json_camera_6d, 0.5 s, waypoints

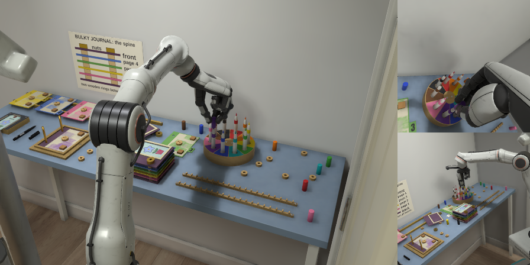R 49 -51 1341, 4 85 52, 93 -22 29, 4, tips 22 53 176, 34 76 178, 9 80 178, -14 60 79, -31 59 72. Base. Camera 811, 0 -86 -52
{"arm": {"position": [0.049, -0.051, 1.341], "rotation": [-0.363, -0.470, 0.805, 0.931, -0.222, 0.290], "gripper": 0.004, "thumb": [0.022, 0.053, 0.176], "index": [0.034, 0.076, 0.178], "middle": [0.009, 0.080, 0.178], "ring": [-0.014, 0.060, 0.079], "little": [-0.031, 0.059, 0.072]}, "base": [0.000, 0.000, 0.000]}

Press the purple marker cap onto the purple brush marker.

{"arm": {"position": [0.048, -0.040, 1.347], "rotation": [-0.359, -0.470, 0.806, 0.932, -0.229, 0.281], "gripper": 0.000, "thumb": [0.023, 0.066, 0.172], "index": [0.032, 0.069, 0.176], "middle": [0.008, 0.074, 0.175], "ring": [-0.014, 0.060, 0.079], "little": [-0.031, 0.059, 0.072]}, "base": [0.000, 0.000, 0.000]}
